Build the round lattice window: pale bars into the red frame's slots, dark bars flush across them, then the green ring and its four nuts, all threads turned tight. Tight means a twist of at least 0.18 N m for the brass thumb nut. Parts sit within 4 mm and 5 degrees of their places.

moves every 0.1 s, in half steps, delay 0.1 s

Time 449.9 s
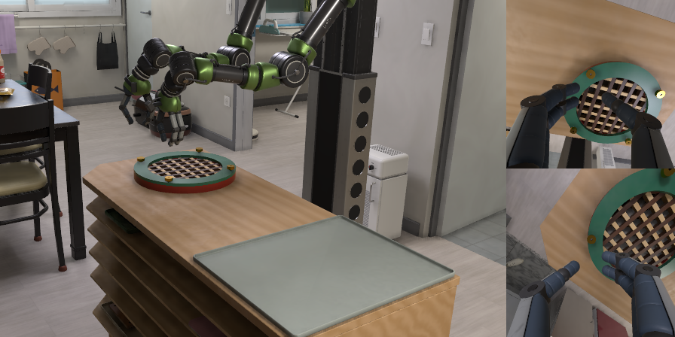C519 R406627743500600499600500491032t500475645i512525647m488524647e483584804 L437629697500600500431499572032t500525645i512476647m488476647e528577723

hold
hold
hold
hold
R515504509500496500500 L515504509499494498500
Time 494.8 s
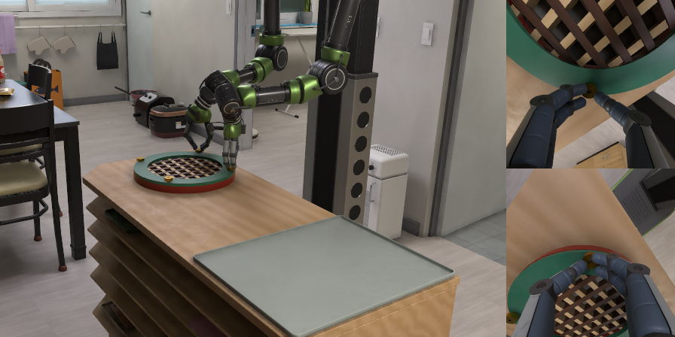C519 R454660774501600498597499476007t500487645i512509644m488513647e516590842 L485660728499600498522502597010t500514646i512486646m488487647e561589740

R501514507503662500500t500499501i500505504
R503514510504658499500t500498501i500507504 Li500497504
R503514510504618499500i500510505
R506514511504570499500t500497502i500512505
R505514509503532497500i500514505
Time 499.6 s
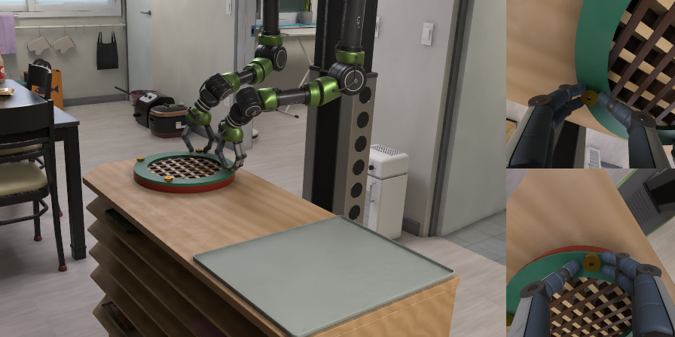C519 R454662774500600499600500500032t500475646i512524646m488524647e518590845 L484662727500600499419500558016t500518645i512485646m488484647e578590747

L501498502500536500500m500512496
L501498502500542500500t500486495m500512495
L501498502500544500500t500488496m500511496
L500498503501544502500t500486495i500509497m500512495
L501498502501532502500t500485494i500510496m500513495
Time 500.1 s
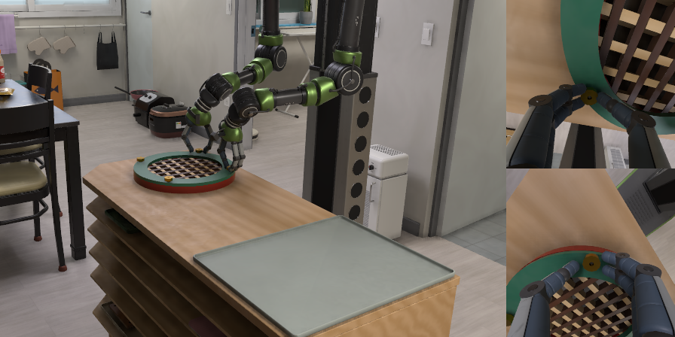C519 R454662774500600499600500500032t500475646i512524646m488524647e518590845 L484662728500600500440500580014t500516645i512485646m488485646e574590745

Lt500484493i500512495m500514494
L500498500500508500500t500485494
Lm500513495
hold
hold
L500498500500510500500
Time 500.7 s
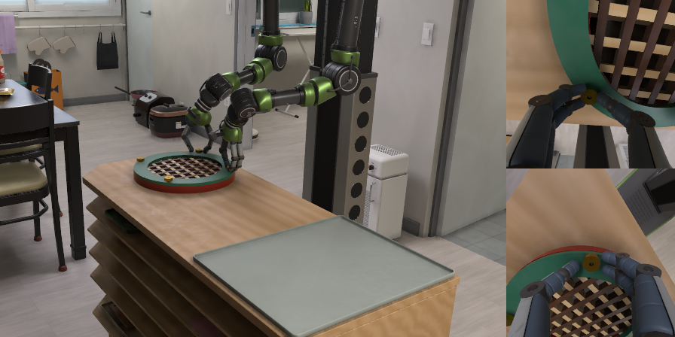C519 R454662774500600499600500500032t500475646i512524646m488524647e518590845 L484662728500600500444500583014t500516644i512485646m488486646e572590745

L500498500500518500500
L500498500500526500500
L500498503500526500500
L500498503500520500500
hold
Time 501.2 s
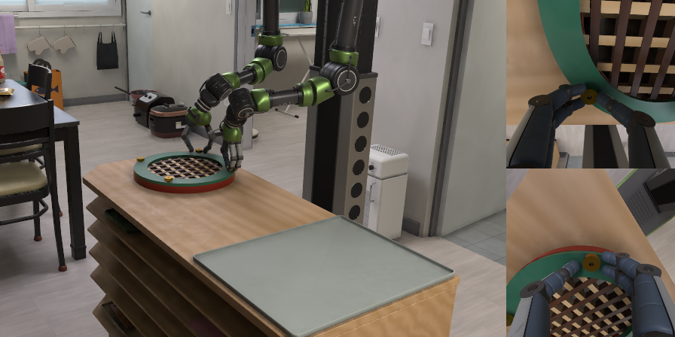C519 R454662774500600499600500500032t500475646i512524646m488524647e518590845 L484662728500600500454500589014t500516644i512485646m488486646e570590744

L500498500
hold
hold
Rt500505500i500496500m500496500 Lt500489496i500509497m500510497
R500500500t500511500i500489500m500490500 L498496501t500496499i500503499m500503499
Rt500506498i500496499m500495499 Lt500501500i500499500m500499500
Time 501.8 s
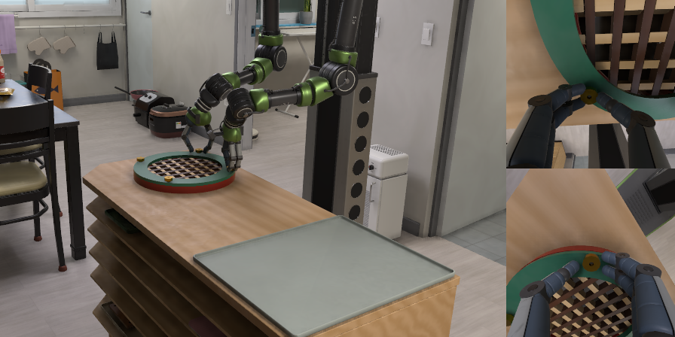C519 R454662774500600499600500500025t500479646i512521646m488521647e518590845 L484662728500600500457500590015t500517645i512484646m488486646e570590744

Rt500503500i500498500m500498500 Lt500502500i500498500m500498500
R500498500500498500500t500503499i500498499m500498499 Lt500503500i500497500m500497500
Rt500512497i500491498m500492498 Lt500504500i500497500m500496500
Rt500520492i500484495m500485495 L500498500t500506500i500495500m500492500
Rt500523489i500481493m500484494 Lm500492499
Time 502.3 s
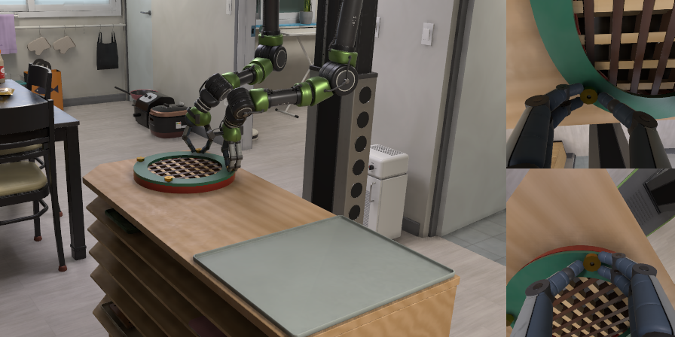C519 R453662774500600500600500501015t500484645i512519646m488514645e518590845 L484662728500600500458500591024t500521645i512479646m488480647e570590744

Rt500519491i500483493m500488495 L503496500m500493499
R503498500501502502500t500513495i500486496m500493498 L503492500m500498500
R504498502501514502500t500512496i500487496 L503486500t500501501i500499500
R501498502500528500500m500494498 L503482500
R501498502500538500500t500512495 L501480502m500501500
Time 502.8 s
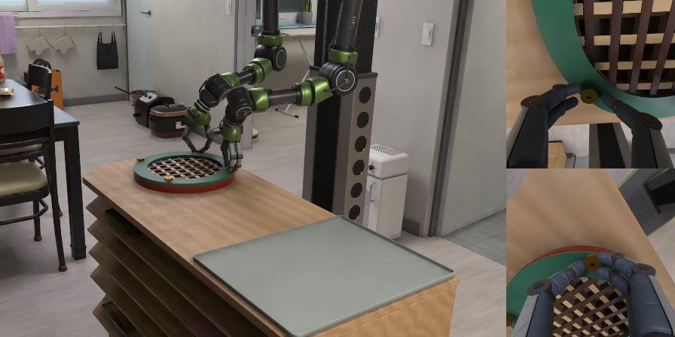C519 R454662774500600500600500497015t500484645i512518646m488514646e517590844 L483661728500600500458500591032t500525645i512476647m488475646e570590744

R501498502500542500500t500512495i500489496m500494498 L501482502
R501498502500544500500t500512495i500488496m500493497 L501484502
R501498502500542500500t500513495i500487496m500492497 L501486502
R501498502500532500500t500515494i500486495m500490496
Ri500487495
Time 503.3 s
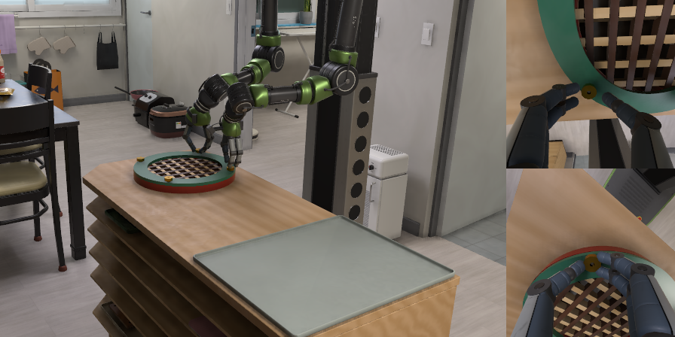C519 R453662774500600500595500468015t500484645i512517646m488514646e515590840 L483657728500600500458500591032t500525646i512476647m488475646e570590744

Rt500514494 L503498500
hold
hold
R500498500500510500500
R501498502500518500500
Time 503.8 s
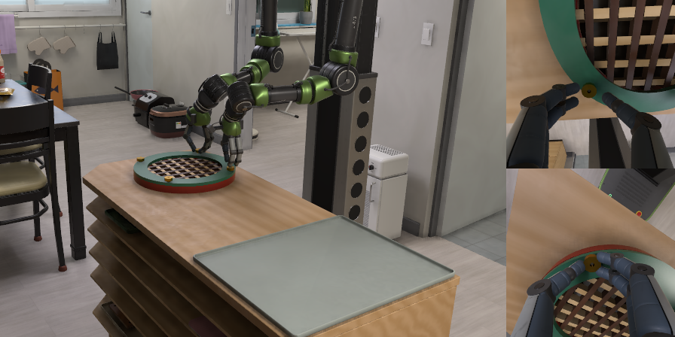C519 R453662774500600500593500464014t500484645i512517646m488514646e515590840 L484657728500600500458500591032t500525646i512476647m488475646e571590744

R501498502500526500500
R501498502501526502500
R501498502501520502500
hold
hold
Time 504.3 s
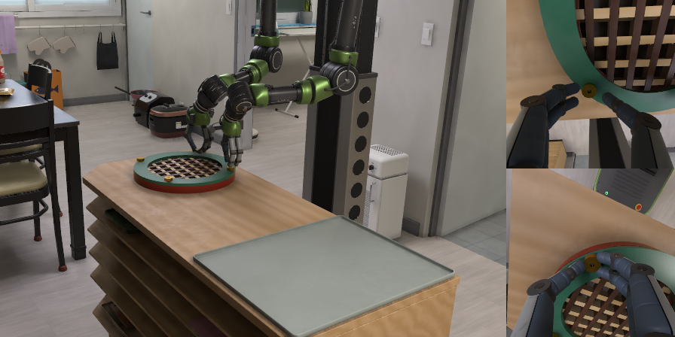C519 R453662774500600500587500451015t500484645i512517646m488515646e514590838 L484657728500600500458500591032t500525646i512476647m488475646e571590744

hold
R502498499
hold
R502498499498510501500
R501498502498524501500
R501498502500528500500
R500498500500522500500
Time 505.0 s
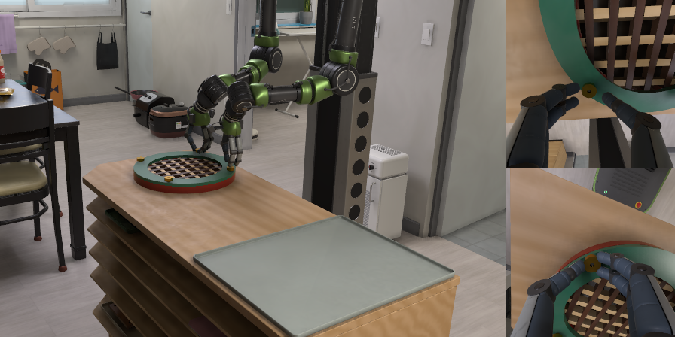C519 R454662775500600500584500446015t500484645i512517646m488515646e513590837 L484657728500600500458500591032t500525646i512476647m488475646e571590744

hold
hold
hold
Rm500488495
Rt500511496i500490497m500491497 Lt500504500i500496500m500496500
Rt500504499i500497499m500497499 Lt500509500i500491500m500492500
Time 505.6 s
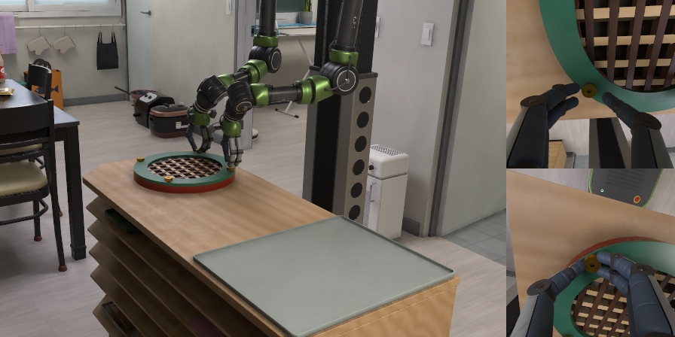C519 R454662775500600500580500440015t500484645i512517646m488515646e512590836 L484657728500600500458500591035t500527646i512475647m488474646e571590744

R502496499t500499500i500501500m500501500 L501498502
Rt500498500i500502500m500502500
Rt500497500i500503500m500503500
Rt500496500i500503500m500504500
R501494502t500486500i500512500m500512501 L503494500m500499500
